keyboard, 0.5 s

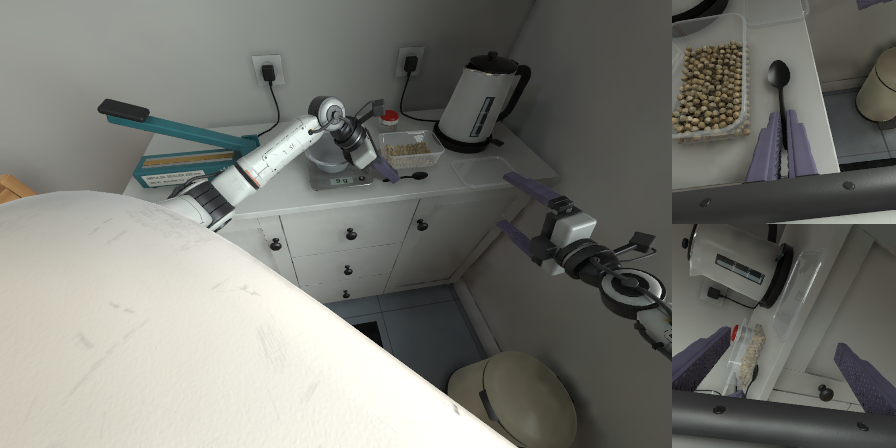R 400 415 386, -14 26 95, 30 93 -21, 128. L 155 438 507, 67 73 11, 16 0 -99, 8. Camera 458, 0 79 62, 100 0 0

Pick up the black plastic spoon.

L> a1 r85 w8 k2 j14 x7
